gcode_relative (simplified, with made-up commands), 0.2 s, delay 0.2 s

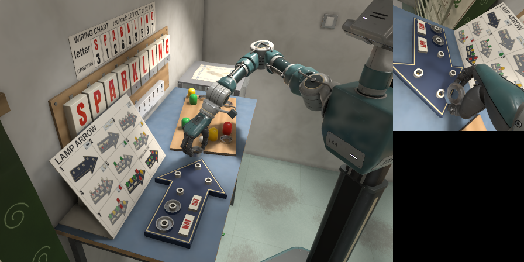R 424 -337 97, 1 1 -100, 98 20 1, 47, tips 15 14 124, 24 76 125, 6 76 125, -10 43 56, -22 42 51. Base. Camera 809 443 758, -37 -75 -55, -90 42 3

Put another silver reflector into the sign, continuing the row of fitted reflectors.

G91 G1 X34.1 Y34.9 Z-0.9 A0.1 B0.1 C-2.0 S32.0
